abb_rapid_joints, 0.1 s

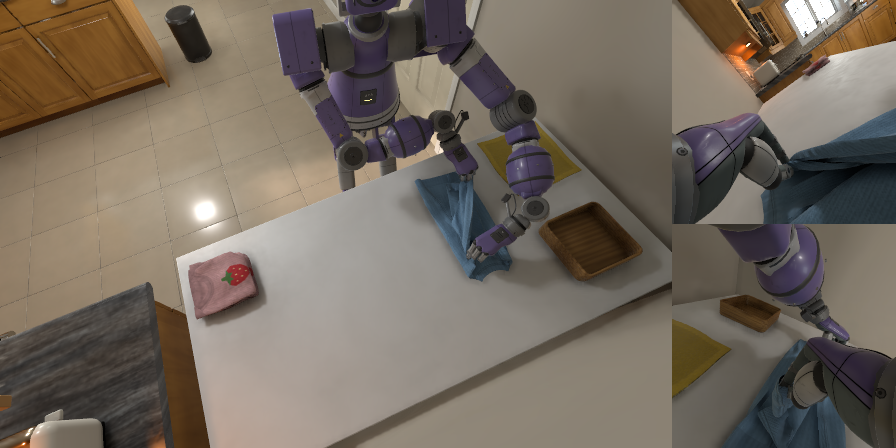R joints 54 -15 -92 91 -3 -83 88, 277 297 887, 2 27 -96, 96 28 10, 0, tips 4 55 117, 20 37 117, 6 46 63, -11 43 56. L joints 62 43 -57 54 -55 56 88, 540 239 840, 13 -28 -95, -37 88 -31, 0, tips 16 -40 123, 17 -56 125, 7 -45 63, -10 -43 56. Torso joints 493. Base. Camera 888 -149 1833, -47 -2 -88, 13 99 -9
T_ROB_R: MoveAbsJ [54.3,-15.0,-92.3,90.5,-3.3,-83.0,87.8], vmax, fine, tool0;
T_ROB_R: g_MoveTo 0.0;
T_ROB_R: Set_thumb [4.2,54.8,116.7];
T_ROB_R: Set_index [19.7,36.6,116.5];
T_ROB_R: Set_middle [6.4,46.3,62.6];
T_ROB_R: Set_ring [-10.5,43.3,56.2];
T_ROB_L: MoveAbsJ [61.6,43.3,-56.6,53.8,-55.1,55.9,88.4], vmax, fine, tool0;
T_ROB_L: g_MoveTo 0.0;
T_ROB_L: Set_thumb [15.7,-40.5,122.8];
T_ROB_L: Set_index [16.6,-55.6,124.5];
T_ROB_L: Set_middle [6.9,-45.0,63.1];
T_ROB_L: Set_ring [-10.0,-43.4,55.6];
Set_torso [492.9];
Set_base [0.0,0.0,0.0];

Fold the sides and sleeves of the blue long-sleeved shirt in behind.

T_ROB_R: MoveAbsJ [54.6,-14.5,-92.7,90.2,-3.8,-79.2,83.0], vmax, fine, tool0;
T_ROB_R: Set_thumb [18.4,73.3,106.8];
T_ROB_R: Set_index [22.6,25.4,108.7];
T_ROB_R: Set_middle [6.4,44.8,63.4];
T_ROB_R: Set_ring [-10.8,42.6,56.2];
T_ROB_L: MoveAbsJ [61.6,43.1,-56.6,53.5,-55.1,55.9,88.2], vmax, fine, tool0;
T_ROB_L: Set_thumb [19.8,-72.4,105.6];
T_ROB_L: Set_index [22.5,-24.5,106.1];
T_ROB_L: Set_middle [6.9,-45.1,63.1];
T_ROB_L: Set_ring [-10.0,-43.5,55.6];
